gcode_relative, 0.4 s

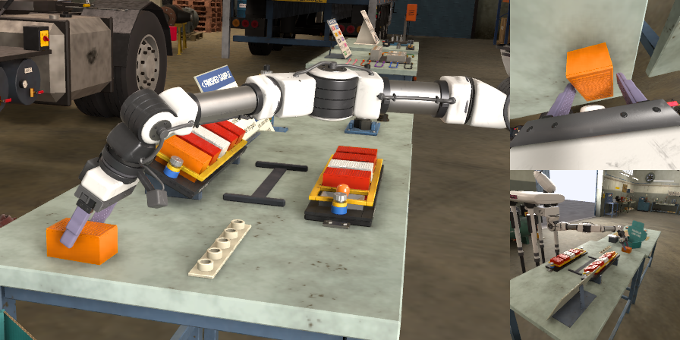R 942 350 42, 50 -3 -87, 8 100 1, 76. Base. Camera 474 1327 427, 19 -95 -25, -98 -20 4

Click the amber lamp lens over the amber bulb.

G91 G1 X0.0 Y0.0 Z0.0 A0.0 B0.0 C0.0 S50.2
